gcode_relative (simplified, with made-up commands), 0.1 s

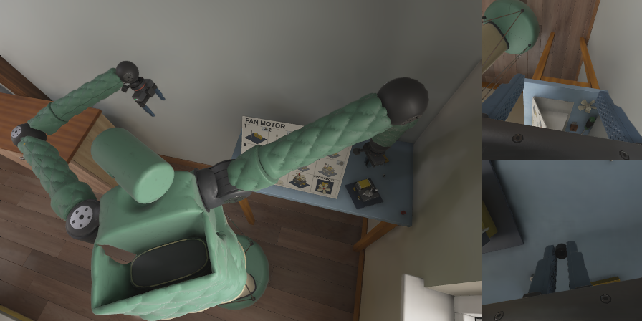R 168 -898 56, 0 0 -100, 100 -1 0, 14. L 623 7 383, -12 -17 -98, 82 -58 0, 90. Base. Camera -312 -313 1296, 49 1 -87, -24 -96 -15

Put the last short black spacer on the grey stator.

T1 G91 G1 X-18.6 Y7.2 Z13.8 A0.0 B0.0 C0.0 S10.8
T2 G91 G1 X0.0 Y0.4 Z0.0
